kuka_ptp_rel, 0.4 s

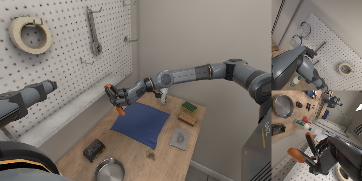R joints 32 74 -40 110 -72 11 64, 612 -130 1249, 96 11 -26, -13 99 -5, 51, tips 17 9 124, 26 78 125, 6 75 125, -14 42 56. L joints 10 86 40 126 -104 70 -58, 487 237 1542, 70 -67 -25, -66 -74 13, 96, tips 17 13 122, 29 -106 124, 6 -107 125, -18 -107 121. Torso joints 840. Camera 272 264 1655, 42 -69 -59, -86 -51 -2

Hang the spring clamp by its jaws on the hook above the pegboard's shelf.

R: PTP_REL {A1 17.62, A2 5.49, A3 -15.82, A4 -0.25, A5 -2.02, A6 -17.92, A7 5.86}
R: GRIP(35.5)
L: PTP_REL {A1 -0.11, A2 -0.24, A3 0.11, A4 0.15, A5 -0.11, A6 0.07, A7 -0.05}
SET_torso({t1 0.8})
